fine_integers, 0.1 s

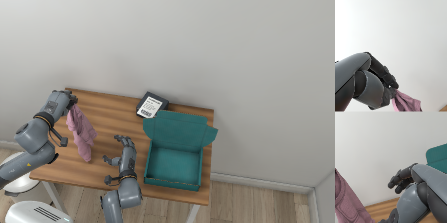R 517 25 226, 43 78 -46, 90 -30 33, 68, tips 17 5 123, 27 89 125, 6 89 125, -16 89 121. L 565 181 380, 64 -3 -77, -77 3 -64, 0, tips 15 -47 120, 24 -57 125, 6 -52 124, -13 -48 121. Base. Camera -51 -246 1323, 58 8 -81, 25 -97 8
51710,2522,22624,-18093,-16021,-13859,6753,1669,450,12349,2737,8853,12484,560,8854,12468,-1637,8919,12128,56545,18101,37955,-17876,18663,-6789,0,1503,-4721,11983,2434,-5665,12527,560,-5193,12360,-1267,-4824,12123,0,0,0

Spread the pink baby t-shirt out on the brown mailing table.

51335,3598,22698,-18971,-14549,-13716,6741,1682,430,12347,2714,8906,12481,560,8850,12470,-1612,8939,12128,56554,18089,37981,-17869,18664,-6795,0,1997,-6469,11114,2247,-3799,11716,560,-4674,12105,-1275,-4816,12123,-1,0,-2
